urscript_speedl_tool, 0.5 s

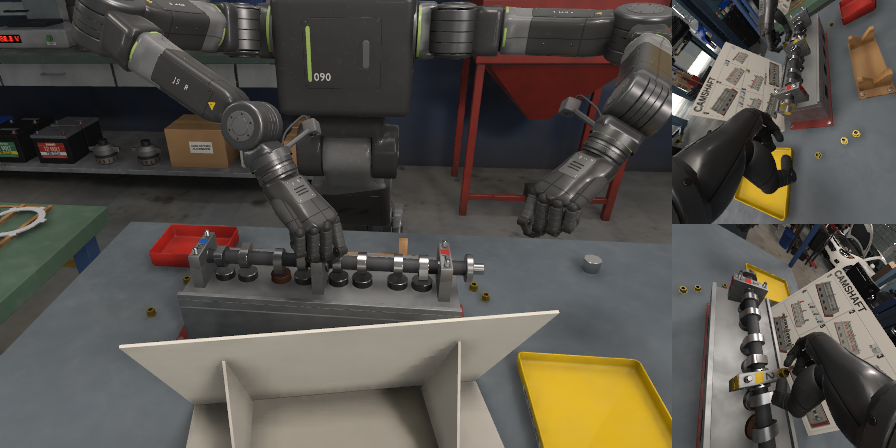R -40 420 615, -1 100 1, 74 1 -68, 10, tips 18 29 106, 18 64 108, 6 44 74, -10 40 66, -21 40 59. L 317 401 638, 0 100 0, 92 0 39, 12, tips 17 -28 106, 17 -66 108, 6 -44 74, -10 -41 66, -21 -39 59. Base. Camera 582, -1 50 86, 100 2 0

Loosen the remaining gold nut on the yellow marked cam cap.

speedl(in_tool([-0.001, -0.004, 0.000, -0.01, 0.00, 1.54]), a=5) # right
rq_move(230) # right
set_thumb([0.000, 0.000, 0.000]) # right
set_index([0.000, 0.000, 0.000]) # right
set_middle([0.000, 0.000, 0.000]) # right
set_ring([0.000, 0.000, 0.000]) # right
set_little([-0.001, -0.002, 0.002]) # right
speedl(in_tool([0.001, -0.001, 0.000, 0.00, 0.00, 0.00]), a=5) # left
rq_move(225) # left
set_thumb([0.000, 0.000, 0.000]) # left
set_index([0.000, 0.000, 0.000]) # left
set_middle([0.000, 0.000, 0.000]) # left
set_ring([0.000, 0.000, 0.000]) # left
set_little([0.000, 0.000, 0.000]) # left
set_base([0.000, 0.000, 0.000])
